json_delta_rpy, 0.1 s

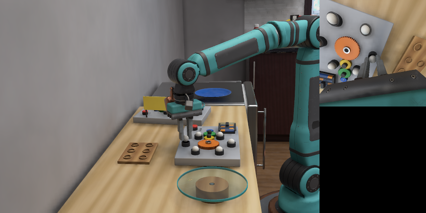R 461 349 927, 0 0 -100, 78 62 0, 19. Camera 142 1534 1392, 31 -91 -28, -95 -31 -6

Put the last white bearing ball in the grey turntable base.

{"arm": {"position": {"x": 0.4, "y": -0.3, "z": -2.0}, "grip": 0.00}}
